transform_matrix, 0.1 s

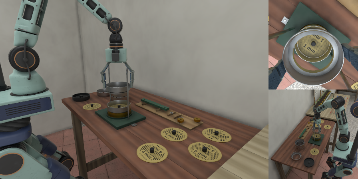R 387 -175 165, 0 0 -100, 77 -64 0, 119. Base. Camera -38 -861 373, 59 76 -27, 79 -61 -2
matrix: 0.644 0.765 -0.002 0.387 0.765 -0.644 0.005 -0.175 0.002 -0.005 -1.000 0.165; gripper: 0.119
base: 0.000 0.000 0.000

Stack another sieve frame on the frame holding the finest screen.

matrix: 0.644 0.765 0.006 0.387 0.765 -0.644 0.001 -0.175 0.004 0.004 -1.000 0.134; gripper: 0.109
